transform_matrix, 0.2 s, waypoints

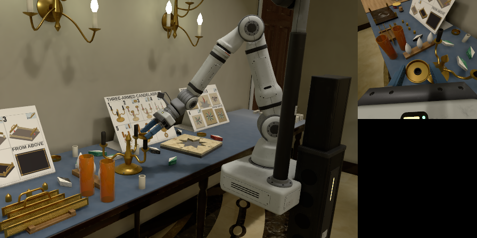R 399 394 970, 31 73 -62, 92 -38 1, 59. Base. Camera -589 1166 1333, 70 -68 -23, -69 -73 4
matrix: 0.226 0.925 0.307 0.399 0.572 -0.381 0.726 0.394 0.788 0.011 -0.615 0.970; gripper: 0.059
base: 0.000 0.000 0.000

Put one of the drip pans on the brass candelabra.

matrix: 0.226 0.925 0.307 0.399 0.572 -0.381 0.727 0.394 0.789 0.011 -0.615 0.958; gripper: 0.054
